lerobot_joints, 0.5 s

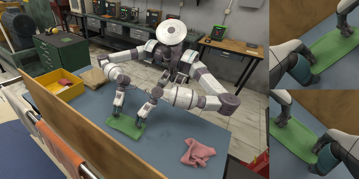R joints 114 43 -79 115 47 -71 57, 766 -46 25, 9 3 -100, 95 30 9, 38, tips 21 29 153, 30 87 154, 6 88 154. L joints 120 52 -88 123 46 -77 75, 736 141 23, 8 0 -100, -100 0 -8, 38, tips 21 -29 153, 30 -88 155, 6 -88 155. Torso joints 266. Base. Camera 1312 461 825, -65 -45 -61, -60 80 5
{"right_j1.pos": 113.7, "right_j2.pos": 42.9, "right_j3.pos": -79.1, "right_j4.pos": 115.3, "right_j5.pos": 47.5, "right_j6.pos": -71.0, "right_j7.pos": 57.5, "right_grip.pos": 32, "right_thumb_x.pos": 21.4, "right_thumb_y.pos": 28.8, "right_thumb_z.pos": 153.3, "right_index_x.pos": 29.8, "right_index_y.pos": 87.4, "right_index_z.pos": 154.5, "right_middle_x.pos": 5.9, "right_middle_y.pos": 87.6, "right_middle_z.pos": 154.2, "left_j1.pos": 120.4, "left_j2.pos": 52.0, "left_j3.pos": -87.6, "left_j4.pos": 122.5, "left_j5.pos": 45.5, "left_j6.pos": -77.0, "left_j7.pos": 75.4, "left_grip.pos": 32, "left_thumb_x.pos": 20.8, "left_thumb_y.pos": -29.1, "left_thumb_z.pos": 153.2, "left_index_x.pos": 29.9, "left_index_y.pos": -87.8, "left_index_z.pos": 154.7, "left_middle_x.pos": 5.9, "left_middle_y.pos": -87.7, "left_middle_z.pos": 154.5, "t1.pos": 266.2, "forward.pos": 0.0, "left.pos": 0.0, "turn_left.pos": 0.0}

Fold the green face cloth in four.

{"right_j1.pos": 113.0, "right_j2.pos": 43.4, "right_j3.pos": -79.1, "right_j4.pos": 115.9, "right_j5.pos": 46.3, "right_j6.pos": -70.4, "right_j7.pos": 58.0, "right_grip.pos": 11, "right_thumb_x.pos": 22.9, "right_thumb_y.pos": 48.7, "right_thumb_z.pos": 148.8, "right_index_x.pos": 29.8, "right_index_y.pos": 75.1, "right_index_z.pos": 151.5, "right_middle_x.pos": 5.9, "right_middle_y.pos": 81.4, "right_middle_z.pos": 152.7, "left_j1.pos": 119.3, "left_j2.pos": 52.6, "left_j3.pos": -88.1, "left_j4.pos": 124.1, "left_j5.pos": 41.3, "left_j6.pos": -76.8, "left_j7.pos": 77.1, "left_grip.pos": 15, "left_thumb_x.pos": 22.4, "left_thumb_y.pos": -43.9, "left_thumb_z.pos": 150.2, "left_index_x.pos": 29.9, "left_index_y.pos": -77.5, "left_index_z.pos": 152.5, "left_middle_x.pos": 6.0, "left_middle_y.pos": -82.4, "left_middle_z.pos": 153.4, "t1.pos": 265.8, "forward.pos": 0.0, "left.pos": -0.1, "turn_left.pos": 0.0}
